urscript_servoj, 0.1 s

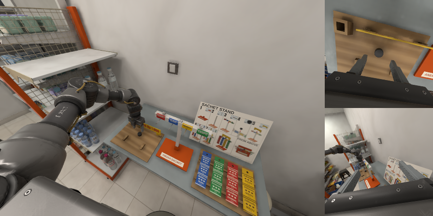R joints -8 55 48 121 -60 31 -106, 428 -404 447, 61 79 -7, 79 -61 -3, 110. L joints 89 35 -121 77 -59 6 -56, 576 354 93, 0 0 -100, -18 -98 0, 65. Torso joints 828. Base. Head 17 40. Camera 131 26 734, 73 23 -64, 30 -95 0
servoj([-0.1455, 0.9680, 0.8352, 2.1186, -1.0557, 0.5461, -1.8433]) # right
rq_move(0) # right
servoj([1.5592, 0.6034, -2.1127, 1.3382, -1.0372, 0.1101, -0.9824]) # left
rq_move(105) # left
set_torso([0.828])
set_base([0.000, 0.000, 0.0000])
set_head([0.3041, 0.6995])

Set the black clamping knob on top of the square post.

servoj([1.5514, 0.6008, -2.1140, 1.3320, -1.0308, 0.1064, -0.9851]) # left
set_base([0.000, 0.000, -0.0004])
